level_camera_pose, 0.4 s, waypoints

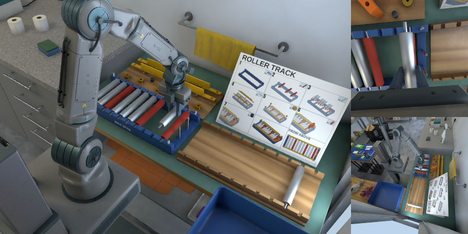R 7 790 833, 0 100 0, 83 0 -56, 27. Base. Camera 912, 1 70 71, 100 -1 0
R502697458500600500583500444027 B500500500

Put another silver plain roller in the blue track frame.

R487705468500600500582500443000
